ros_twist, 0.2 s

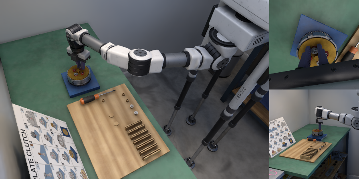R 744 -408 105, 0 0 -100, -55 84 0, 19. Base. Camera 932 410 933, -35 -52 -78, -87 49 7

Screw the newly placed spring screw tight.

twist: {linear: {x: -0.002, y: 0.008, z: 0.002}, angular: {x: 0.00, y: 0.00, z: -2.00}}
gripper: {position: 0.000}
cmd_vel: {linear: {x: 0.000, y: 0.000}, angular: {z: 0.00}}
